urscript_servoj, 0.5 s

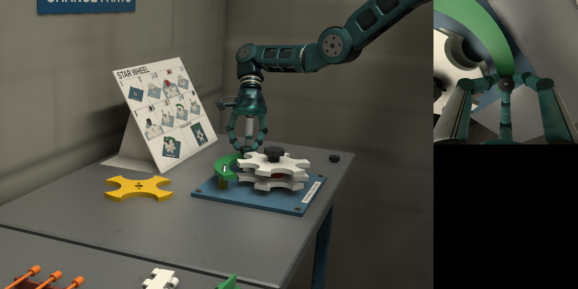R joints -13 40 44 33 -108 57, 517 159 79, 0 1 -100, 76 -65 0, 28, tips 0 -21 153, 21 12 153, -20 11 153. Torso joints 825. Base. Camera -541 1213 485, 72 -64 -26, -66 -75 5
servoj([-0.2240, 0.6974, 0.7732, 0.5782, -1.8808, 0.9906])
rq_move(206)
set_thumb([0.000, -0.021, 0.153])
set_index([0.021, 0.012, 0.153])
set_middle([-0.020, 0.011, 0.153])
set_torso([0.825])
set_base([0.000, 0.000, 0.0000])

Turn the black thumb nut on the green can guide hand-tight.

servoj([-0.2174, 0.6826, 0.8008, 0.6014, -1.8578, 1.0523])
rq_move(238)
set_thumb([0.000, 0.010, 0.133])
set_index([-0.019, -0.012, 0.121])
set_middle([0.020, -0.011, 0.120])
set_base([0.000, 0.000, 0.0005])
